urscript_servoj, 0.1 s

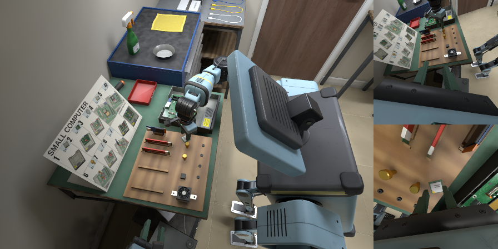R joints 116 36 -86 109 -92 93 28, 478 -138 47, 1 0 -100, 70 -72 1, 34. L joints -32 102 77 100 -36 73 -93, 476 319 247, 15 -80 -58, -87 17 -46, 36. Torso joints 380. Base. Camera 366 412 911, 11 -57 -81, -98 -20 0
servoj([2.0288, 0.6250, -1.4988, 1.8951, -1.6028, 1.6187, 0.4959]) # right
rq_move(176) # right
servoj([-0.5672, 1.7820, 1.3448, 1.7480, -0.6338, 1.2692, -1.6170]) # left
rq_move(172) # left
set_torso([0.380])
set_base([0.000, 0.000, 0.0000])

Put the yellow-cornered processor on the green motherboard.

servoj([2.0235, 0.6279, -1.5013, 1.8956, -1.6085, 1.6145, 0.4936]) # right
